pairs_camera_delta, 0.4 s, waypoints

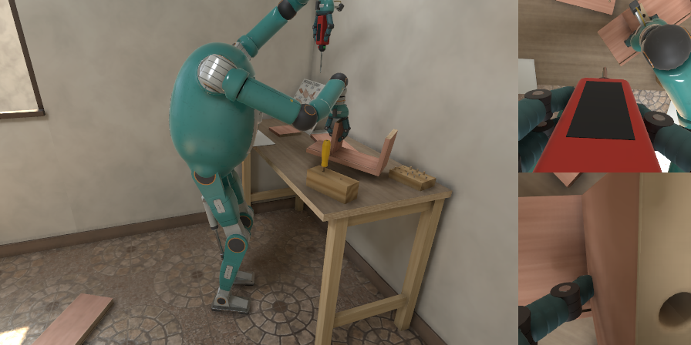R 339 -153 1384, 7 92 39, 84 15 -51, 11, tips 0 -14 144, 12 14 147, -12 14 147. L 261 -551 1305, -2 92 38, 33 37 -87, 35, tips 0 25 144, 12 -27 146, -12 -27 146. Base. Camera 1325, 1 -91 -41

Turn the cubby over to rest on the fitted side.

R: position x=+24 y=-28 z=-27 rotation rx=+10.4 ry=+16.0 rz=+17.2 grip=-11 thumb thumb_x=+0 thumb_y=+40 thumb_z=-28 index index_x=+0 index_y=-37 index_z=-24 middle middle_x=+0 middle_y=-35 middle_z=-22 | L: position x=-1 y=-1 z=-1 rotation rx=+0.0 ry=+0.0 rz=-0.1 grip=-14 thumb thumb_x=+0 thumb_y=-44 thumb_z=-27 index index_x=+0 index_y=+39 index_z=-17 middle middle_x=+0 middle_y=+39 middle_z=-17
